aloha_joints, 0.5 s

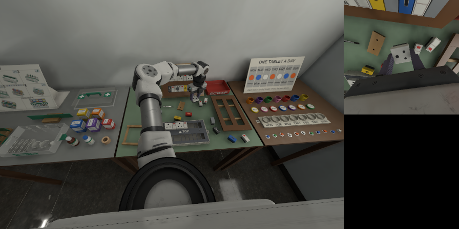R joints -15 101 111 75 74 73 -76, 816 -209 80, 0 1 -100, 34 -94 0, 44. Torso joints 666. Base. Head -4 53. Camera 244 -6 650, 61 -5 -79, -8 -100 0
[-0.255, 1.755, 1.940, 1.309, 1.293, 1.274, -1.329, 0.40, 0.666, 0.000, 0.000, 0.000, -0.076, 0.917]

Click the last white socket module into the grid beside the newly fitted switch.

[-0.450, 1.810, 1.865, 1.717, 1.366, 1.263, -0.681, 0.31, 0.666, 0.000, 0.000, 0.000, -0.079, 0.917]
